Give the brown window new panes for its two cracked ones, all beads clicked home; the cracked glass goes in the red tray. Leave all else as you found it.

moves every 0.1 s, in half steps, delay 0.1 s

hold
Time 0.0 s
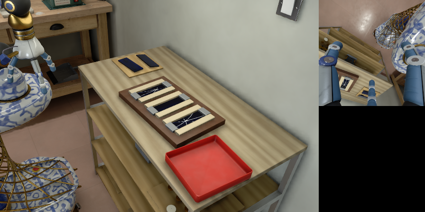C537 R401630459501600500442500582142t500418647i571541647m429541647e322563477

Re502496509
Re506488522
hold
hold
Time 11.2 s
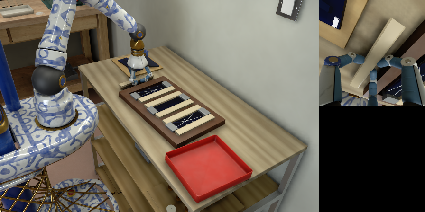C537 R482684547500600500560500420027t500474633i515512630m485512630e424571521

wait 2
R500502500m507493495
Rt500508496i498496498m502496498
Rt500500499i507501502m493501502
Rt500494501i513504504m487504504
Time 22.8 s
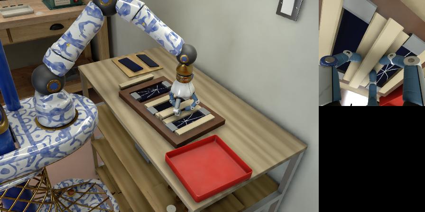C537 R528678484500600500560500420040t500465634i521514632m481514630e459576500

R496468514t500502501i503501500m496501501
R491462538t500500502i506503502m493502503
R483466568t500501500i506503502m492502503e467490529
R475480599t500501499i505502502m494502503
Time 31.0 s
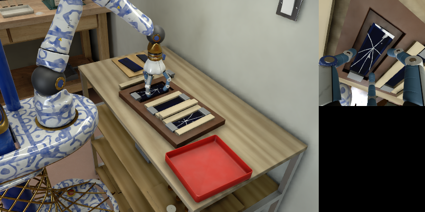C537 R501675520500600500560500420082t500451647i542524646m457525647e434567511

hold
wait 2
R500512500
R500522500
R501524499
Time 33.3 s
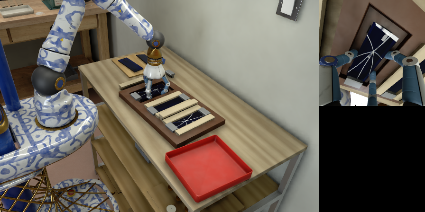C537 R501681520501600501559500420066t500455645i533522646m468522646e437569512

R501492501505500493500i492493498m508492498
R505494503503500495500
R509494508
R509486508
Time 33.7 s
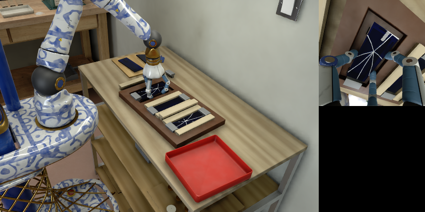C537 R502679521506600504559500420066t500455645i532523646m468522646e435567510

R508472506
R507456499i494491498
R506442492
R515446466500502500500e490486480
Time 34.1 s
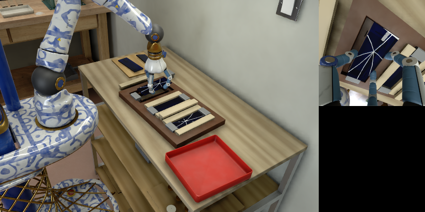C537 R503674522506600504559500420065t500455646i532523646m469522646e433565508

R530464428500504503500
R543482401
R549494390499504501500
R550498384499504501500
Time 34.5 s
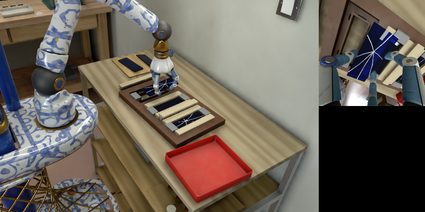C537 R511665504505600504558501418065t500455646i532522646m469522646e435563503

R550500384499504501500
R550500384499504501500i494490498m506490497
R550500384499504501500
R550500384497504500500
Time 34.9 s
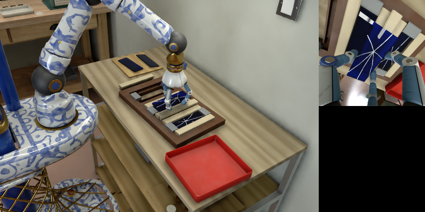C537 R521665478503600503555501417065t500455646i532522646m469522646e447566497

R550500384497504500500
R550500384499504501500
R550500384499504501500
R550500384499506499500e563548447
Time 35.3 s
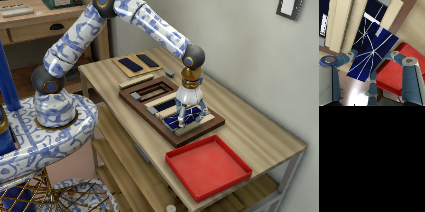C537 R532665452501600502553501415065t500455646i532522646m469522645e462573488

R550498384499504499500
R551500386497504500500
R550502384499504501500
R549506390500504500500i494490498m505490498
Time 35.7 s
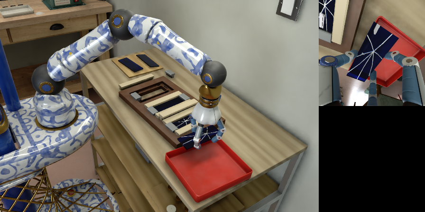C537 R543665426500600501550501413065t500455646i532522646m469522645e475586473

R546514395499504499500
R533526423
R517540461
R506534489
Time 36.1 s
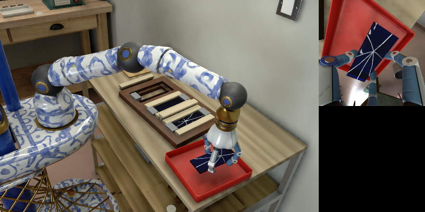C537 R551669407499600500548501412065t500455646i532522646m469522645e483603453

R503516500
R501502501
hold
hold
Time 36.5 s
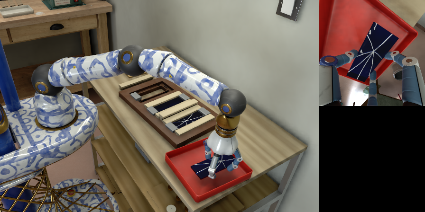C537 R551673406500600500548500412065t500455646i532522646m469522645e484605452

Ri495490498m504489498
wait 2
R504514489500502500500
R507530481
R505538485
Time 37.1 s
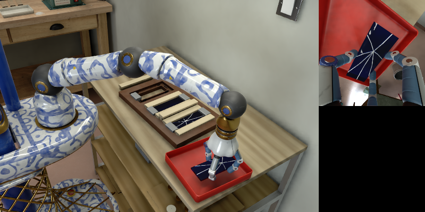C537 R552674405500600500547500412065t500455646i532522646m468522645e484607451

R502536496
R500528500
R500520500
hold
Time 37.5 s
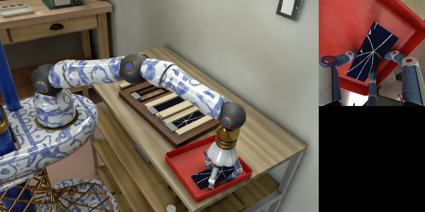C537 R553683403500600500547500412065t500455646i532522645m468521645e486611449

R499508501
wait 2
Rt500508499i498495500m502495500
Rt500501500i499500500m500500501
Rt500499501i501500501m499500501
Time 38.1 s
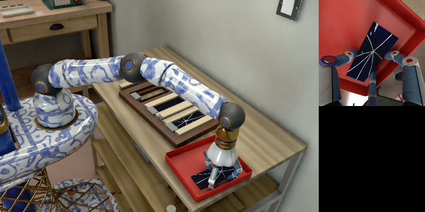C537 R553683403501600499547499412066t500454646i532522645m468521645e486611449

R500508500t500499501i502501501m498501501
Rt500499500i503501501m497501501
Rt500498500i504502501m496502501
Rt500494500i511505502m489505502
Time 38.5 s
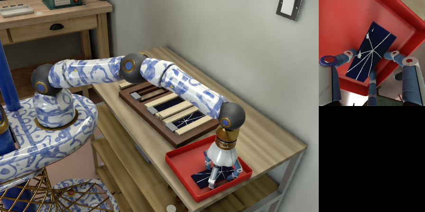C537 R553683403501600499547499412068t500451647i532522645m468522645e486611449

Rt500496500i515506501m485506501
Rt500498500i517506501m482507501
Ri516505500m484506501
Rt500501500i512504500m487505501
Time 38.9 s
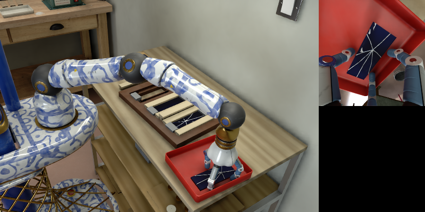C537 R553683403501600499547499412086t500447647i544526646m457525646e486611449

Ri509503500m489504500
R499502499i504501500
R499488499i501500500m492503500
R499466499i499500500m499500500
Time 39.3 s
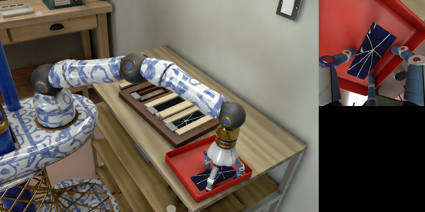C537 R553682403500600499547499412099t500448647i553529646m447529646e486611449

R497444500i494498500m507497500
R495438512500496500500i493498500m509497500
R487440533501490501500i494498500
R473452564501484501500e484432570
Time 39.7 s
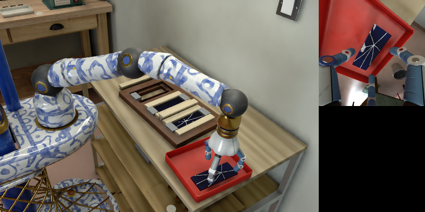C537 R552671405501600500549500413091t500448647i548527646m453527646e484607449

R460474591500476500500e473414599
R451490610499470501500
R446496617499468501500
R447498619501468501500
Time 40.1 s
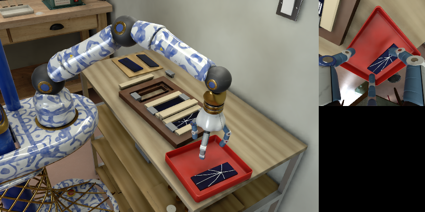C537 R543666426501600500565499424089t500448647i546526646m454527646e478589468

R447498619500468503500
R447500619500468503500
R447500619500468503500
R449498617500468503500
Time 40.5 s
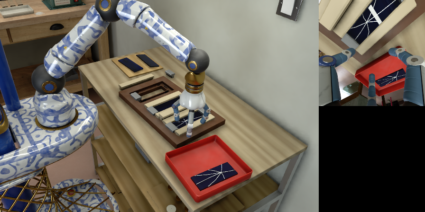C537 R531666452501600500581499442089t500448647i546526646m454527646e464575483

R447500619501468501500
R447500619501468501500e442472537
R447498616500468503500
R447500616500468503500
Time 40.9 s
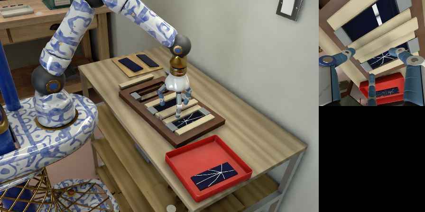C537 R520666478501600500593499464089t500448647i546526646m454527646e450567492

R447500616501468501500
R447498616501468501500
R449500617501468501500
R449500617501468501500
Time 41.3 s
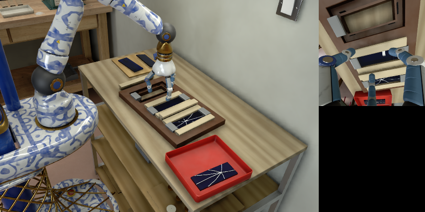C537 R509666504500600500599499488089t500448647i546526646m454527646e440563497

R447500616501468501500
R449500614501468501500
R449500614500468500500
R447500616500468500500
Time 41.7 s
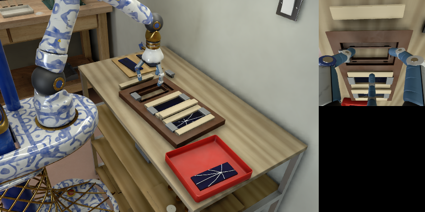C537 R498666530500600499599500513089t500448647i546526646m454527646e433562502

R447500616501468501500e482516540
R447500616503468500500e483520544
R447500616503468500500
R449500614501470501500
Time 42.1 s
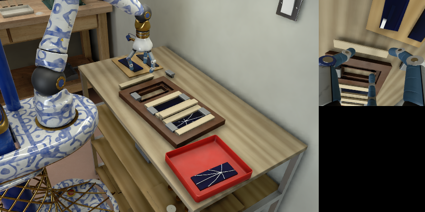C537 R486666556501600499593500537089t500448647i546526646m454527646e429566511

R449502614501470501500
R451508610503470500500
R454516602503470500500
R466528576503478500500
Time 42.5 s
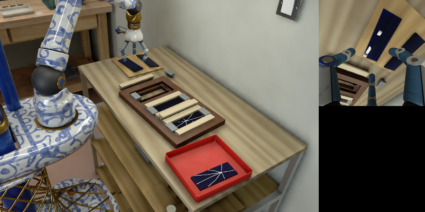C537 R475667581500600499582500557089t500448647i546526646m455527646e428573522

R483542539503490500500
R496536511
R501518501
R501504499500500500500
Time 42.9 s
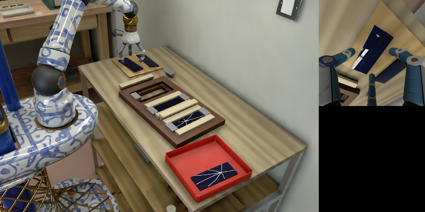C537 R472674589500600500577500563089t500448647i546526646m455527646e428579529

hold
hold
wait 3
R504516502
R508532506
